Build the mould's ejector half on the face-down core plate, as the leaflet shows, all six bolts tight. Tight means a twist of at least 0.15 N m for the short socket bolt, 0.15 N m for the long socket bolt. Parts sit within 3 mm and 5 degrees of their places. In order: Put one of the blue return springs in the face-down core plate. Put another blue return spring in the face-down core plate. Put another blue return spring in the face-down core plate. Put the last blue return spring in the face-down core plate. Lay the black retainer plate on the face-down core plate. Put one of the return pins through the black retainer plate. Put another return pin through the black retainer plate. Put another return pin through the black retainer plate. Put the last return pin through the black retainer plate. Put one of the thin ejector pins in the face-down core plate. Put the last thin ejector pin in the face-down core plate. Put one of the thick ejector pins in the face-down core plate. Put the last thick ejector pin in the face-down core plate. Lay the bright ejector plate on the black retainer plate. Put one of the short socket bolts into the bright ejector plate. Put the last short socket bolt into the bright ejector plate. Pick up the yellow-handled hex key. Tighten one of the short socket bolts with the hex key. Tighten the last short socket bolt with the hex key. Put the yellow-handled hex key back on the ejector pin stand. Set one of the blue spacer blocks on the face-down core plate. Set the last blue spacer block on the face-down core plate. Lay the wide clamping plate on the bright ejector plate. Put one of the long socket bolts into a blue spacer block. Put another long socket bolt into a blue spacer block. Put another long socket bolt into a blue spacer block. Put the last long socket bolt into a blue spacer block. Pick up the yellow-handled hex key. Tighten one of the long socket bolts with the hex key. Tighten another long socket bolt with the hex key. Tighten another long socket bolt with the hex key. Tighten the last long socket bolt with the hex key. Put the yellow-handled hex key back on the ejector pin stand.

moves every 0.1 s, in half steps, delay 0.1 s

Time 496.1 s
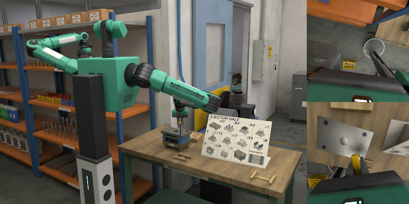C513 R544653697503600506593499464015e576590607 L367541765499600499581500442110e297504706

R503500494500614500500
R503500494502614500500
R501500492502616500500
R501500492502614500500
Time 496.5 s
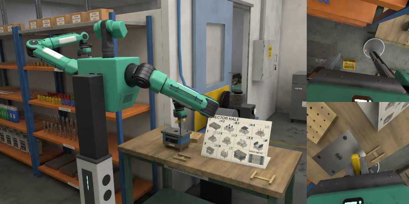C513 R545653696507600501532499405015e573596608 L367541765499600499581500442110e297504706

R499500492500614502500
R499500492500616502500e480528504
R497500494500606500500
R498500496500566500500
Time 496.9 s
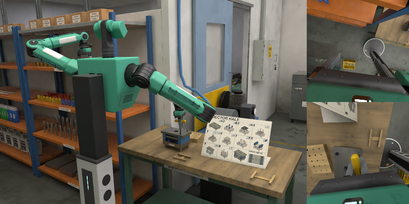C513 R545653695506600496449499414015e569603608 L367541765499600499581500442110e297504706

R500500496502524500500
hold
hold
R502496498500486500500
